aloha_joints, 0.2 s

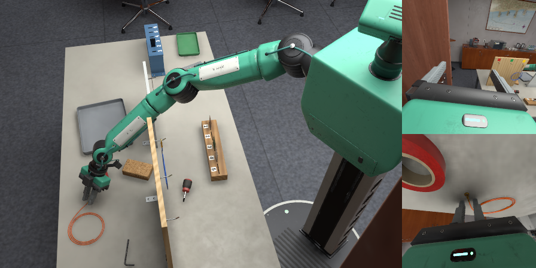R joints 56 45 -88 35 -56 28 134, 736 -577 18, 55 12 -82, -21 98 0, 20. L joints 4 33 51 140 -87 78 -15, 415 382 563, 83 -55 -7, -56 -83 -9, 110. Torso joints 797. Base. Camera 916 298 1348, -41 -49 -77, -76 64 0
[0.072, 0.580, 0.897, 2.451, -1.522, 1.356, -0.270, 1.00, 0.972, 0.784, -1.538, 0.613, -0.978, 0.489, 2.335, 0.18, 0.797, 0.000, 0.000, 0.000]

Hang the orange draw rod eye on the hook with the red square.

[0.072, 0.580, 0.896, 2.450, -1.523, 1.355, -0.270, 1.00, 0.966, 0.774, -1.531, 0.597, -0.973, 0.490, 2.322, 0.18, 0.797, 0.000, 0.000, 0.000]
